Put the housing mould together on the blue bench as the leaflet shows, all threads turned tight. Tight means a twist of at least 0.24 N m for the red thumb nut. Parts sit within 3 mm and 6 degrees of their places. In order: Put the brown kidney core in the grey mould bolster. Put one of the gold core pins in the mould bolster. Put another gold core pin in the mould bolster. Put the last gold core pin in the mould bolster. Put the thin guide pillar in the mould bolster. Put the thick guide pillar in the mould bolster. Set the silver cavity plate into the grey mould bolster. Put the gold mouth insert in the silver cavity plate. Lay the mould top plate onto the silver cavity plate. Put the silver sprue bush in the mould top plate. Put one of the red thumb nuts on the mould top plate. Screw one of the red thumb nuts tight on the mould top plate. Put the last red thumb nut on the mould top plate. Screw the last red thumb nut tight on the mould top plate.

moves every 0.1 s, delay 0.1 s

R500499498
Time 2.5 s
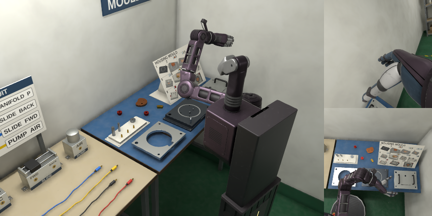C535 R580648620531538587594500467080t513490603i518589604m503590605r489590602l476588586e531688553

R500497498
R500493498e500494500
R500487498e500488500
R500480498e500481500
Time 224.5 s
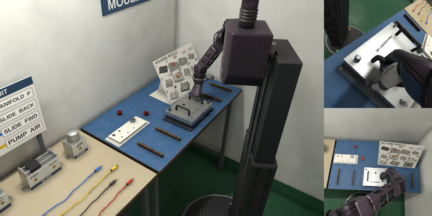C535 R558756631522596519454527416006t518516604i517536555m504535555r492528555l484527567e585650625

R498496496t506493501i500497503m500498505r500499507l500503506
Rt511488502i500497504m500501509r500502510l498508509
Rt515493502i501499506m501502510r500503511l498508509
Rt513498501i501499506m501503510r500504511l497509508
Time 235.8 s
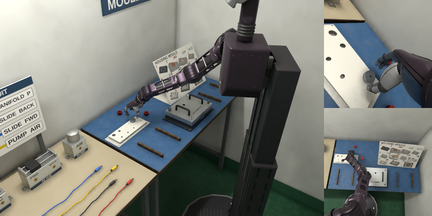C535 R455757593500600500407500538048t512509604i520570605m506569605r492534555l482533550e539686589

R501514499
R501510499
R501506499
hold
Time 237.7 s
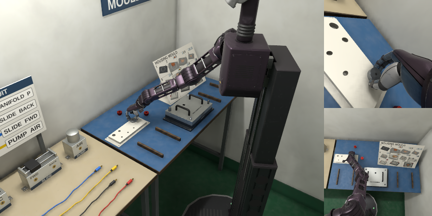C535 R456762593500600501407499538027t512519604i520558605m505558605r492534554l482533549e537687586

Rt505541480i497477492m500479491l501500498
R500497499r500500498l501501498
R500495499r500500498
R501492500m498478490r500500498l500500498
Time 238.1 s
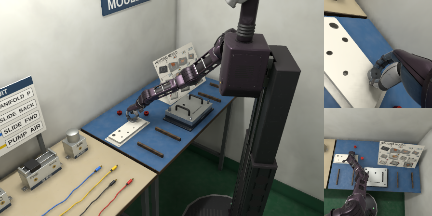C535 R455762593500600501407499538025t512520604i520558605m506558605r492534552l483533546e537687586

R503487500500501500500
R507479501t506541479m499479490r500500498l500500498
R512472504500502500500
R521467507500503500500e527496531
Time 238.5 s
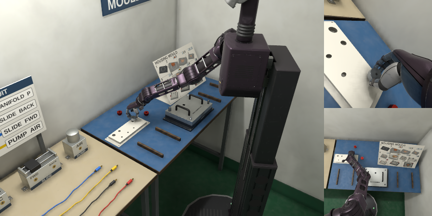C535 R457756594500600501408499539025t512520604i519558605m504557605r492533549l482533544e543687592

R529464509500504500500r500501499l500501499
R536466511500504500500
R542470513499504500500
R546476515499504499500
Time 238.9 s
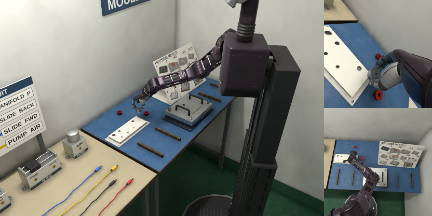C535 R469742598499600501410499544025t512520604i520558605m506558605r492534548l482534543e558684606

R548482516500504499500t506541479r500501499l500501499
R550487517500504499500
R550492517500504500500
R551496518500505500500e540472524
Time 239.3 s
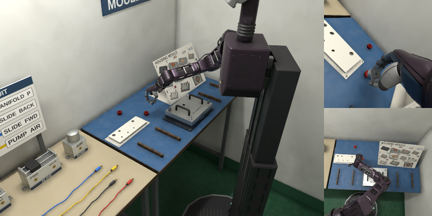C535 R489735605499600501413499549025t512520604i520558605m506558605r492535547l482535543e575677616

R551499518500505500500
R550503518500504499500
R550508517500504499500
R548513516500504499500
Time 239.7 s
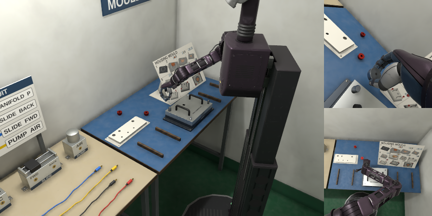C535 R510736613499600501416499554025t512520604i520558605m506558605r492535547l482535542e590665624

R546518515500504500500
R541522514500504500500
R534523512500504500500
R523519508500503499500
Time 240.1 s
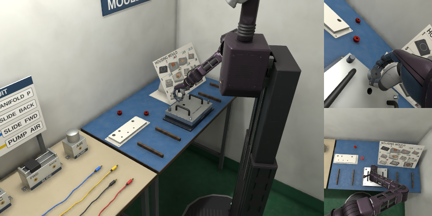C535 R528743619499600500419499558025t512520604i520558605m506558605r492535547l482535542e600660624

R514513504e506502497
R505506501e501501499
R501502500
R500500499
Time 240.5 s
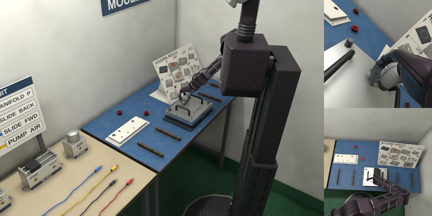C535 R533748621500600500420500560025t512520604i520558605m506558605r492535547l482535542e602661623

hold
hold
R499500499501501500500
hold
R498500499501500501500
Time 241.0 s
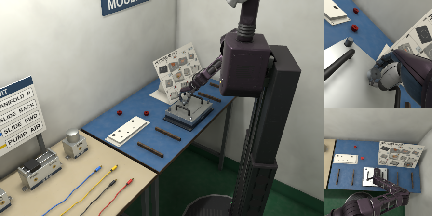C535 R533748621500600501420499561025t512520604i520558605m506558605r492535547l482535542e602662622

R498500500
R499501500
R499502499
R499503498
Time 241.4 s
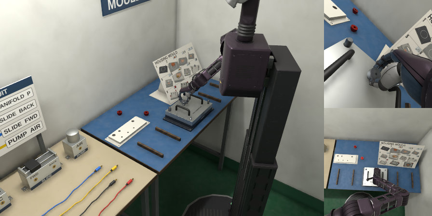C535 R533749621499600501420498560025t512520604i520558605m506558605r492535547l482535542e602663622

R499503499
R500502499
R500501499
hold
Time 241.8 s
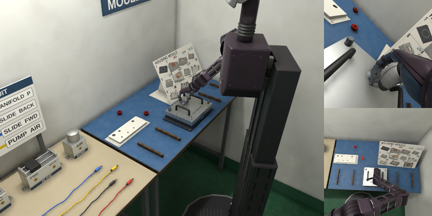C535 R533750621499600501420498560025t512520604i520558605m506558605r492535547l482535542e602664621

hold
hold
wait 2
R499500499t507541479r499501499
hold
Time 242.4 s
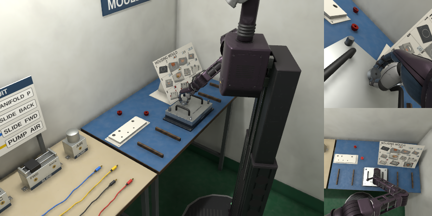C535 R533750621499600501420498560025t512520604i520558605m506558605r492535547l482535542e602664621

R499499499
hold
hold
R499500499
R499502499
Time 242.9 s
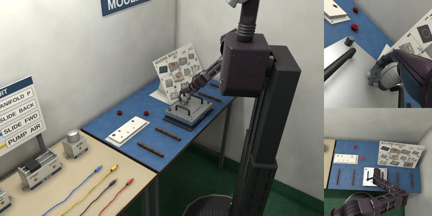C535 R533750621499600501420498560025t513520604i520558606m506558605r491536547l482535542e602664621

R499504499
R499505499
R499504499
R499502499
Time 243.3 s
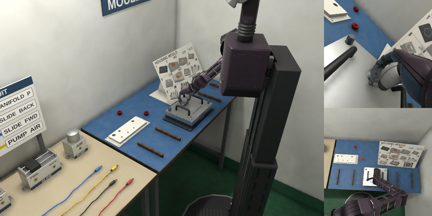C535 R532752621499600501420498560025t513520604i520558606m506558605r491536547l482535542e602666620

R499501499
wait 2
Rt502523493i499488497m499489496
Rt500499500i500499500m500499500
Rt500498500i500502500m500502500
Rt500496500i499504500m501504500
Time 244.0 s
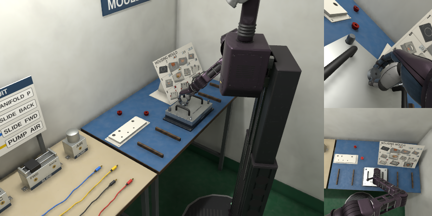C535 R532752621499600501420498560028t513517605i520558606m505558605r491536547l482535542e602666620

Rt500491499i499510499m500510499r500500501l500500501
R500500499t500488499i500512499m500514499r500498505l500498504
Rt500491500i500507500m499508500r500499504l500499503
Rt500498500m500502500r500498504l501498504
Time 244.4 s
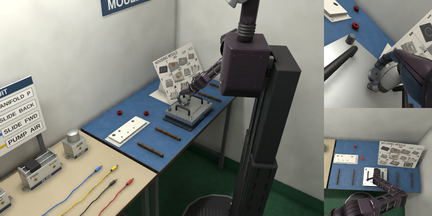C535 R532753621499600501420498560049t513508604i520569605m506570605r491535550l481534545e602666620

R500498499t500502500r500499504l500500503
R499495499t500503500r500499504
R498489499500500501500r500501503l500500501
R496484499500500502500r500500502l501500501
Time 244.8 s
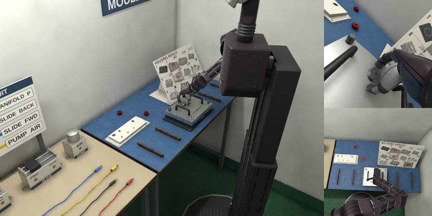C535 R532751621499600501420498560049t513508604i520570606m506570605r491533554l481534548e602664621

R490481498499500506500e501489506
R482481497497500512500e503495501
R471484496496500517500l500500501e506509493
R461488495495500520500
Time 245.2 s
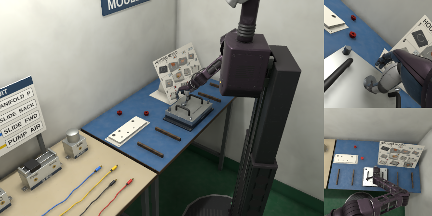C535 R527744621487599499421490561048t513509604i520570606m506570605r491533556l482534549e603663621

R452494494495500520500l500499501
R447498493496500517500
R444503493
R442507493500500501500
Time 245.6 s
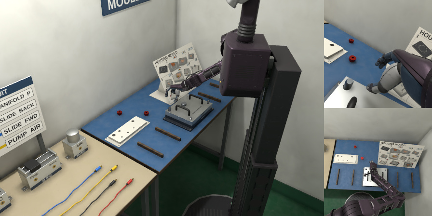C535 R507742618463593493425475562048t513509604i520570606m506570605r491533556l482533550e597677614

R442512493501500493500
R446517493503500485500
R453519494504500480500
R462520494505500479500
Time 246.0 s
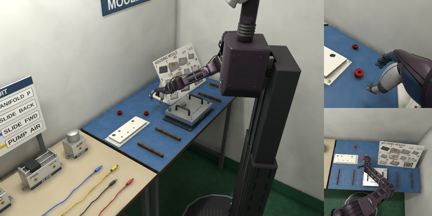C535 R487747616472596494423481562048t513509604i520570606m506570605r491533556l482533550e578682612

R472518495504499482500e447501485
R483514496503499487500
R492508498502500492500
R497503499
